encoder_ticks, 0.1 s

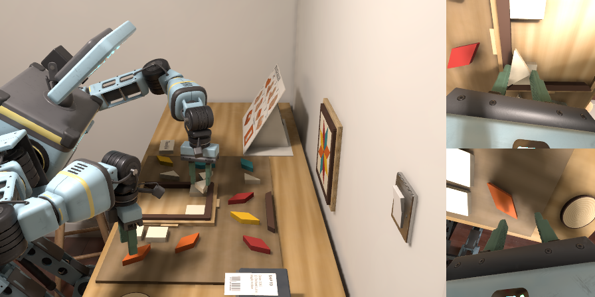R joints 138 80 -95 134 99 -95 26, 368 -343 899, 1 0 -100, 47 -88 0, 52. L joints 143 10 -110 83 -68 77 -38, 537 16 893, -1 1 -100, -97 25 1, 37. Torso joints 321. Base. Camera 594 -1408 1600, 1 92 -39, 100 -1 -1
3618,2954,964,3569,3169,968,2343,52,3672,2162,795,2992,1278,2929,1621,37,321,0,0,2048

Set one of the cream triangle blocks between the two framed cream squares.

3618,2953,965,3569,3170,968,2344,52,3665,2106,797,2950,1290,2921,1741,29,321,0,0,2048
